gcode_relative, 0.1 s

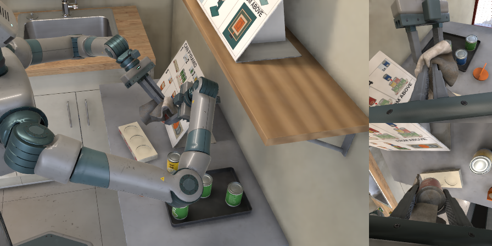R 598 -34 226, -16 60 -79, -49 -74 -46, 58. L 581 -9 272, 41 -65 -64, -90 -42 -14, 9. Base. Camera 7 -1086 1225, 40 64 -65, 87 -49 6

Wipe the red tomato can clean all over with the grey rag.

T1 G91 G1 X-0.2 Y-1.4 Z0.1 A0.0 B0.0 C0.0 S47.4
T2 G91 G1 X-3.7 Y15.7 Z-22.5 A-3.1 B-1.6 C-0.1 S6.0
M100 (base) 0.2 -0.5 0.1
